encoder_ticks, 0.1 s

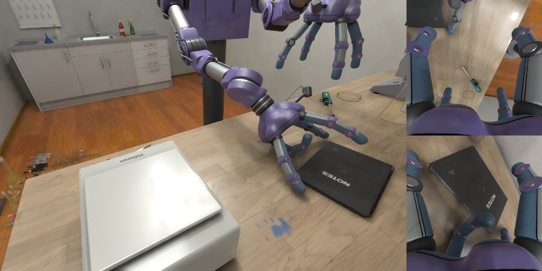R joints 50 -5 40 46 -51 58, 929 -76 14, 69 45 -56, 55 -84 0, 195, tips 0 -134 167, 109 0 179, 0 126 170, 26 0 112. L joints 69 -19 48 67 -164 157, 737 48 203, 0 0 -100, -36 -93 0, 195, tips 0 110 179, 110 0 179, 0 -110 179, -110 0 179. Camera 1210 -471 345, -80 26 -54, 32 95 -2
2620,1992,2500,2575,1466,2711,195,0,-134,167,109,0,179,0,126,170,26,0,112,2834,1837,2596,2808,183,3832,195,0,110,179,110,0,179,0,-110,179,-110,0,179

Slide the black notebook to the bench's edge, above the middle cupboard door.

2617,1991,2502,2577,1469,2708,195,0,-134,167,109,0,179,0,126,170,24,-1,116,2835,1837,2596,2813,179,3836,195,0,110,179,110,0,179,0,-110,179,-110,0,179
